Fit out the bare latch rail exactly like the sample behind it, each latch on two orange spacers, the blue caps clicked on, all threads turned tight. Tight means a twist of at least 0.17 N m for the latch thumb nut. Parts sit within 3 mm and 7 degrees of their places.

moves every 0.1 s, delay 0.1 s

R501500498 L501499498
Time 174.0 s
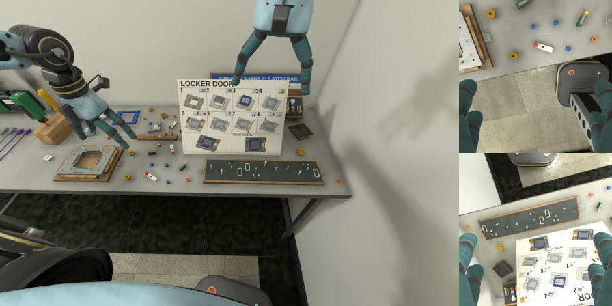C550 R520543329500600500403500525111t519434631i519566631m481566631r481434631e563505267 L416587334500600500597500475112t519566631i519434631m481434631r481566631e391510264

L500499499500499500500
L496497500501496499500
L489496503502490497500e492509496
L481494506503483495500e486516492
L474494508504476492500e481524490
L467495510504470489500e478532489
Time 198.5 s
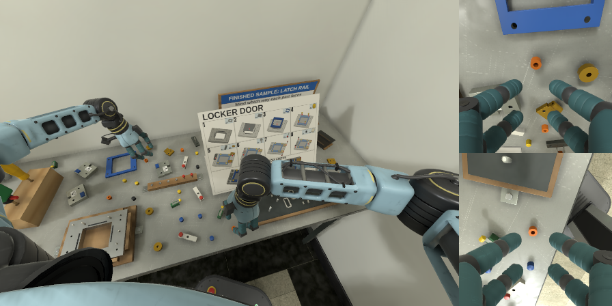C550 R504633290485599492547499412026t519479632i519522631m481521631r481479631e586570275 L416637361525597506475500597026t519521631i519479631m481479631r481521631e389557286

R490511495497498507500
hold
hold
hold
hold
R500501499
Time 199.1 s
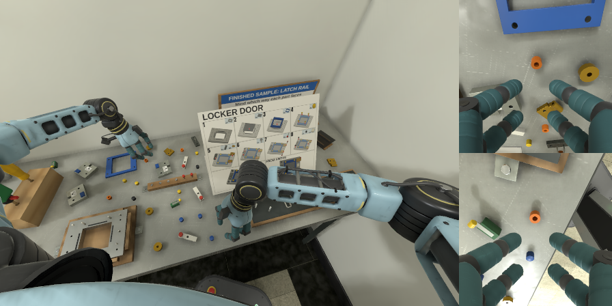C550 R499636289478597487549500413026t519479632i519522631m481521631r481479631e585574274 L416636361525597506475500597026t519521631i519479631m481479631r481521631e389557286

R501503499
R501505499
R501507498
R500507498
R500507498
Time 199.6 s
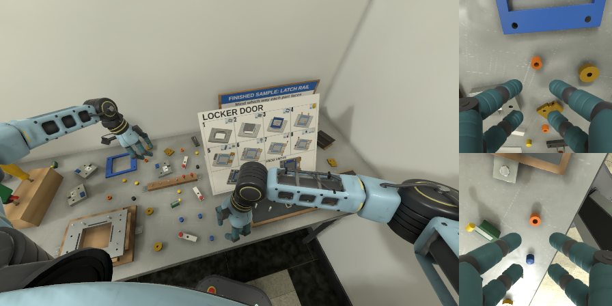C550 R500638289478597487549500413026t519479632i519522631m481521631r481479631e585575274 L417637361525597506475500597026t519521631i519479631m481479631r481521631e389557286

R500507499
R501507499
R501507499
R501507499
R500507499
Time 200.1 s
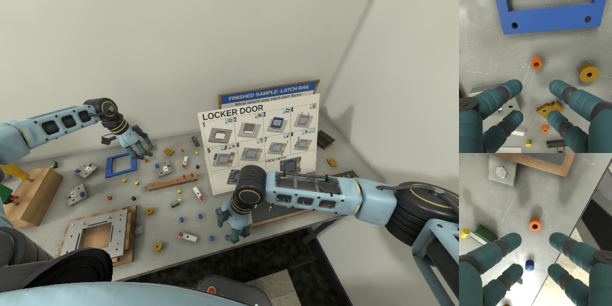C550 R499641289478597487549500413026t519479632i519522631m481521631r481479631e584577273 L417637361525597506475500597026t519521631i519479631m481479631r481521631e389557286

R500507499
R500506499
R501506498
R501507498
R501507499
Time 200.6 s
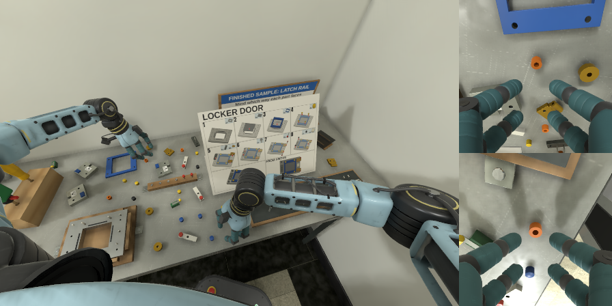C550 R499644289477597487549500413026t519479632i519522631m481521631r481479631e584578273 L417637361525597506475500597026t519521631i519479631m481479631r481521631e389557286

R501507499
R501507499
R500507499
hold
R501499499
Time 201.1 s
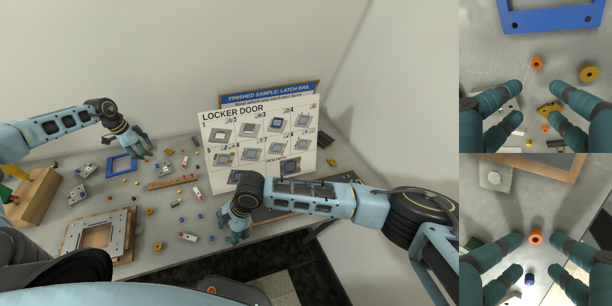C550 R499647289478597488549500413026t519479631i519522631m481521631r481479631e583579273 L417636361525597506475500597026t519521631i519479631m481479631r481521631e389557286

Ri500499500
hold
hold
hold
Rt500500499
L500502499
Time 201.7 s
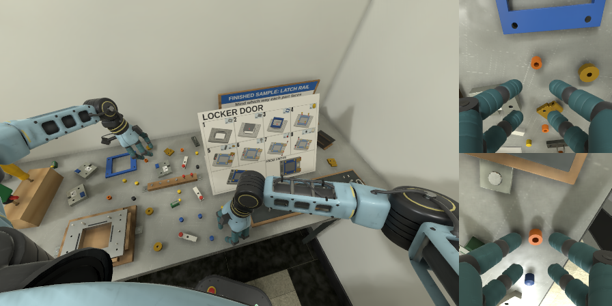C550 R499647289478597487549500413026t519479631i519521631m481521631r481479631e583579272 L417636361525597506475500597026t519521631i519479631m481479631r481521631e389557286

L500511499
R500500499 L499520499
L499525499
Rt500500501 L500524498
L500518498
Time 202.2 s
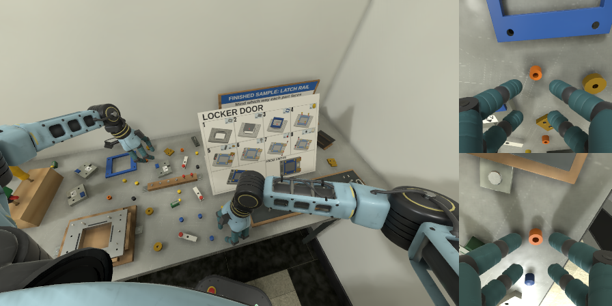C550 R499647289478597487549500413025t519479630i519521631m481521631r481479631e583579272 L416643361525597506475500597026t519521631i519479631m481479631r481521631e390559288

L501511498
hold
hold
L501501499
hold
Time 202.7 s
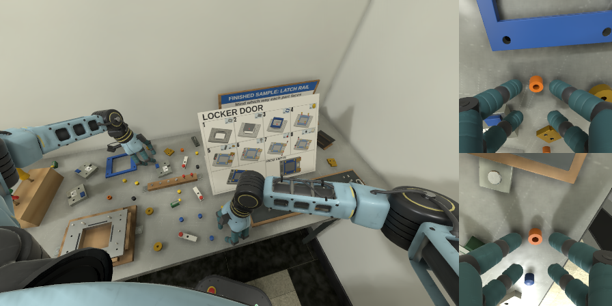C550 R499647289477597487549500413025t519479631i519521631m481521631r481479631e583579273 L416647361525597506475500597026t519521631i519479631m481479631r481521631e391561289

hold
Rt500504499i500497500m500497500r500503500 Lt500496500i500504500m500504500r500496500
Rt500506500i500495500m500496500r500504500 Lt500494500i500506500m500506500r500494500
Ri500495500m500496500r500504500 Lm500506500r500494500
Rt500505500i500495500m500496500r500504500 Lt500494500i500506500m500506500r500494500
Rt500505500i500495500m500496500r500504500 Lt500494500i500506500m500506500r500494500
Rt500505500i500495500m500496500r500504500 Lt500494500i500506500m500506500r500494500
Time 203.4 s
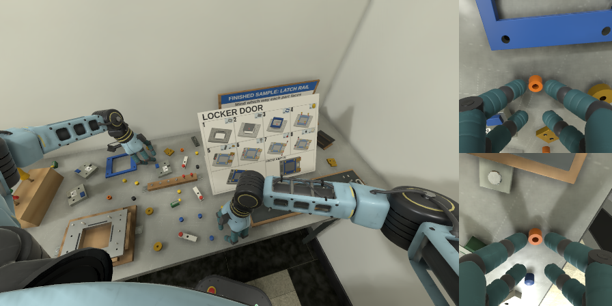C550 R499647289477597487549500413016t519484631i519516631m481517631r481482631e583579273 L416647361525597506475500597016t519516631i519483631m481484631r481516631e391561289

Rt500503500i500498500m500496500r500504500 Lt500499500i500501500m500506500r500494500
Rt500500499i500500499m500496500r500504500 Lm500506499r500494499
Rt500499499i500500499m500496500r500504500 Lt500497499i500503499m500502499r500498499
Rm500496500r500504500 Lt500494498i500508497m500505497r500495497
Rm500496500r500504500 Lt500492497i500511496m500507496r500493496
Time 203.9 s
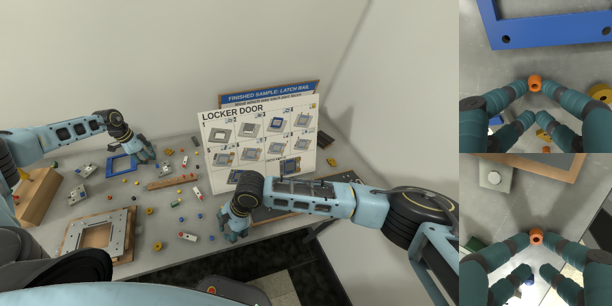C550 R499647289478597487549500413011t519487631i519515631m481511631r481488631e583579273 L416647361525597506475500597011t518513631i519485632m481493631r481507631e391561289

Rm500496500r500504500
Rm500496500r500504500 Lt500494498
Ri500499500m500499500r500501500
Rt500504499i500494498m500495498r500505498
Rt500506498i500491497m500493496r500508496
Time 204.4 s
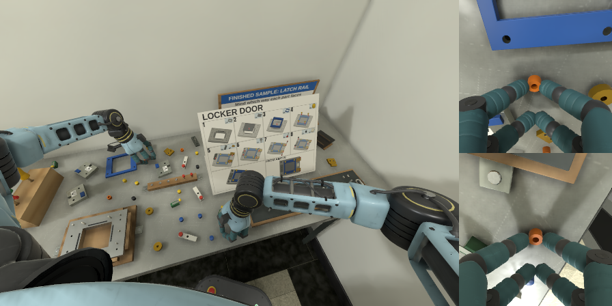C550 R499647289477597487549500413012t519486631i519515631m481507631r481493631e583579273 L416647361525597506475500597009t518511631i519486631m481494630r481506630e391561289

hold
R500500499m500493497
R500501499
hold
hold
hold
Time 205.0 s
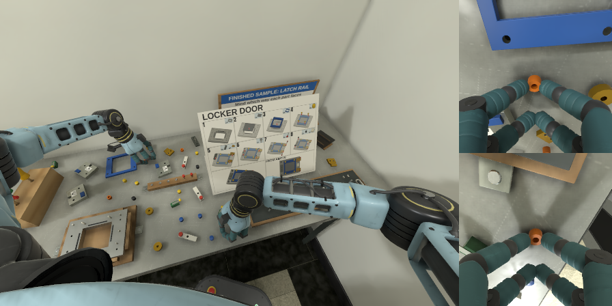C550 R499647289478597487549500413008t519488630i519513630m481506630r481494630e583579273 L416647361525597506475500597009t518511631i519486631m481494630r481506630e391561289

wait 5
L500496499
R501500499 L500489499500501500500
R501495499 L501481499500515500500t500495498i500509497m500504498r500496498
R502488499500501500500 L502475499501534500500t500496499i500507498m500502499r500498499
R511473503500511500500 L503472499500549500500
R524458509500523500500 L505471499500557500500
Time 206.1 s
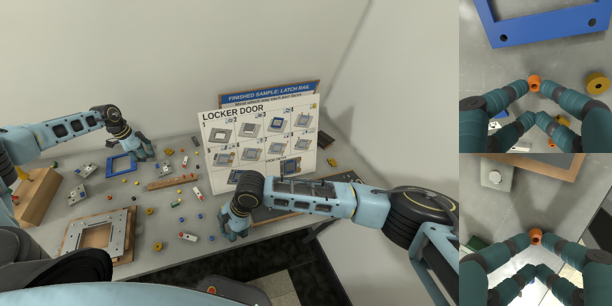C550 R499646289478597487549500413008t519488630i519513630m481506630r481494630e584579272 L416642361525597502490500599009t518511631i519486631m481494630r481506630e391560289

R541456517500534500500 L508472498500559500500m500503499r500497499
R555462523500539500500 L511473497500560500500t500495498i500509497m500504499r500496499
R565476527500542500500 L515478495500560500500m500505498r500495498
R570487530500542500500 L520484493500560500500t500494498i500510497m500506498r500494498e518494516
R573495532499543500500 L520491492500553500500i500511496
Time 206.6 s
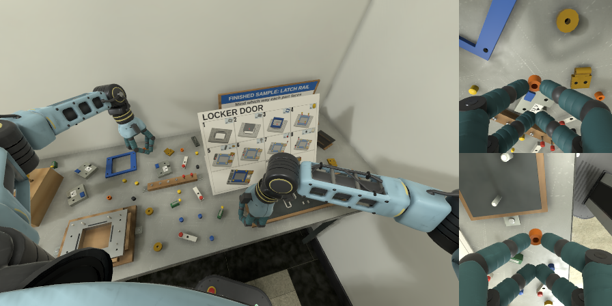C550 R516631296474597499507500400008t519488630i519513630m481506630r481494630e600572265 L419631360519597483568500574009t518511631i519486631m481494630r481506630e398559296

R573499532499542500500 L518495493500543500500
R573500532500542500500 L512498495500527500500i500510496
R572500532500542499500 Lt500494497m500506497r500494497
R572500531500542499500 Lt500495498i500508497m500503498r500497498
R572500532500542499500e513492482 L501499498500501500500t500496499i500507498m500502499r500498499
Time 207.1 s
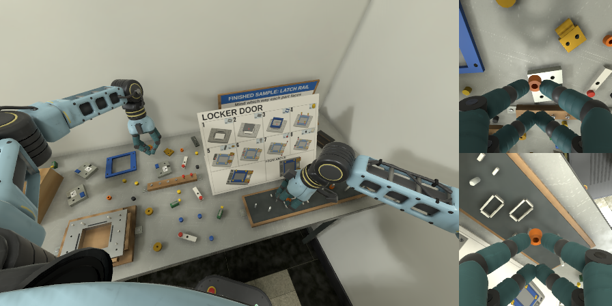C550 R546630310477596513448499415008t519488630i519513630m481506630r481494630e614568251 L425629358507597475597500526009t518511631i519486632m481494630r481506630e401557299

R572502532501542499500e510492486 Lt500496499
R571504532501542499500
R559511526501537499500 L500500499m500503499r500497499
R543517519500530500500
R524516510500519500500
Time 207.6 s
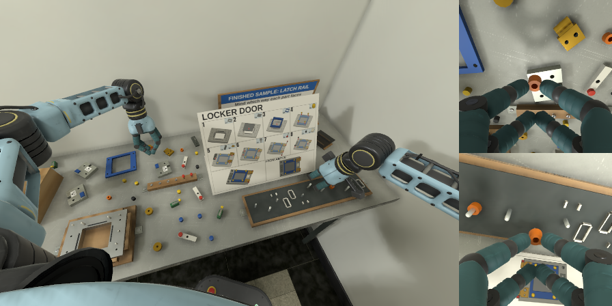C550 R576631324489597523408499460008t519488630i519513630m481506630r481494630e618566244 L425629358506597475597500525009t519512632i519486632m481493630r481507630e401557299

R511510504
hold
hold
hold
hold
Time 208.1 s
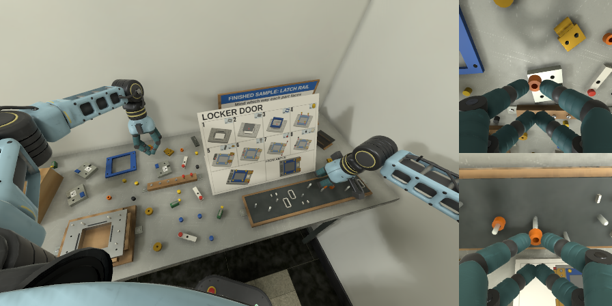C550 R582635327493597525403499476008t519488630i519513630m481506630r481494630e617567245 L425629358506597475597500525009t518512632i519486632m481493630r481507630e401557299

hold
R499500499
hold
R499500499
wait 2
R500499499
R501499498
R502500496
R502502496
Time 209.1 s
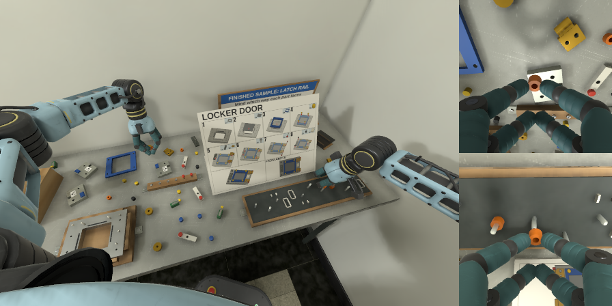C550 R582635327493597525403499475008t519488630i519513630m481506630r481494630e617567245 L425629358506597475597500525009t518512632i519486632m481493630r481507630e401557299

R501504497
R500506498
R500507499
R500507499
R500507499
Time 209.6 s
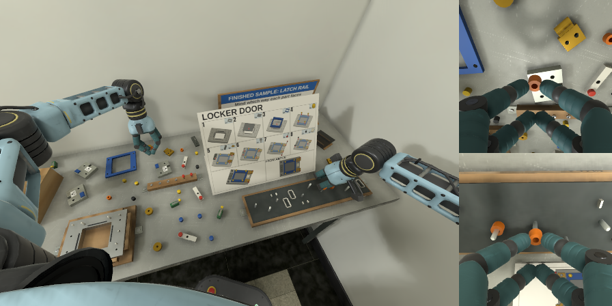C550 R582637326493597525403499475008t519488630i519513630m481506630r481494630e617568244 L425629358506597475597500525009t518512632i519486632m481493630r481507630e401557299

R500507498
R500507498
R500507499
R500506499
R500506499
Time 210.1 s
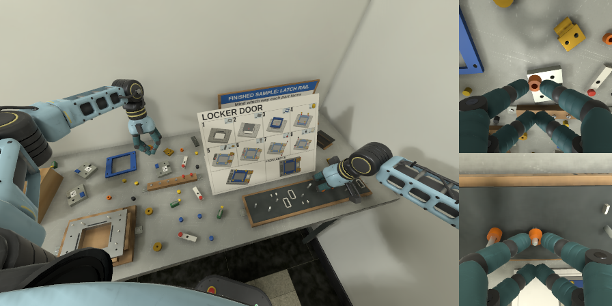C550 R582640326493597525403499475008t519488630i519513630m481506630r481494630e617569244 L425629358506597475597500525009t519512632i519486632m481493630r481507630e401557299

R500506499
R500505499
hold
R500499499
hold
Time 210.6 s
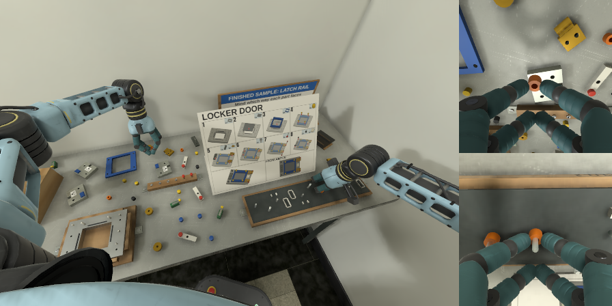C550 R582643326493597525403499475008t519488630i519513630m481506630r481494630e616570245 L425629358507597475597500525009t518512632i519486632m481493630r481507630e401557299

hold
hold
hold
hold
Rt500504499i500493498m500494498r500506498 L505488491
R500498498t500502500i500497499m500497499r500503499 L512478482
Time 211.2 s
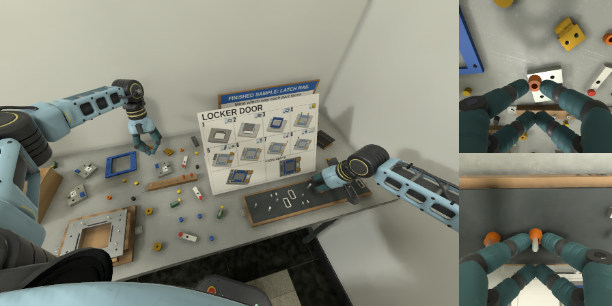C550 R582642326493597525403499475008t519488630i519513630m481506630r481494630e616570245 L425629358506597475597500525009t518512632i519486632m481493630r481507630e401557299

R500496498t500499500i500501500m500501500r500499500 L526476465
R500492498t500497500i500503500m500503500r500498500 L539481451
R501487499t500496500i500505500m500505500r500496500 L549489441
R501481499500498500500t500487500i500512500m500516500r500484500 L555494439t500495498i500509496m500504498r500496498
R504476496500486500500t500490500i500509500m500516500r500484500 L560497441i500510496m500505498r500495498
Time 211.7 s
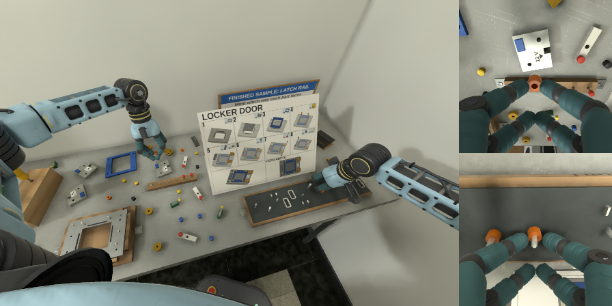C550 R582640326493597525403499475014t519485631i519516631m481509631r481492631e617569244 L436622344506597476597500525009t519512632i519486632m481493630r481507630e393554293

R508473492500472500500 L563499444t500494498i500511496m500506498r500494498
R514476486500459500500m500506500r500494500 L567500448e513501514
R520481480500452500500 L569500451
R523488475501448500500 L572499455m500506497r500494497
R524494474501447500500r500499500 L574499459
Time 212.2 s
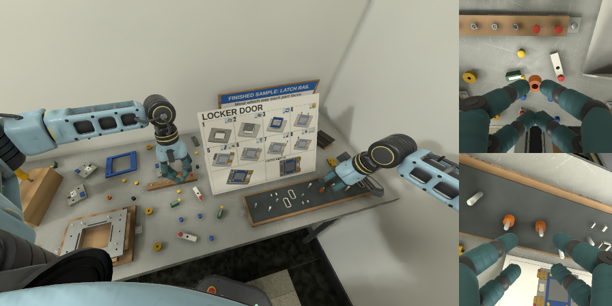C550 R586630322484597520420500439033t519475631i519525631m481524631r481476631e620565240 L462622322506597476597500525008t519512632i519487632m481494630r481506630e395555295

R521498477501454500500 L576499465499500499500
R517499482500464500500 L578500469
R510500488500478500500 L580502474e568506532
L580506478
R501499497500496500500 L579515483
